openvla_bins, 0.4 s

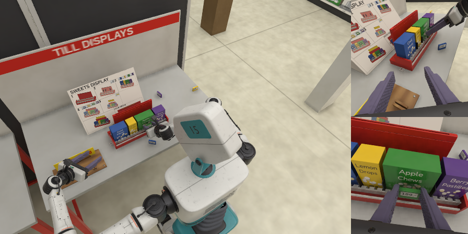R -164 52 1432, -45 -12 89, 84 -40 37, 45. L -418 200 1186, 32 -30 90, 91 34 -21, 65. Base. Camera 2108, 5 -61 -79

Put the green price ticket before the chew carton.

127 131 131 128 128 128 63 128 128 128 128 128 128 129 128 128 128
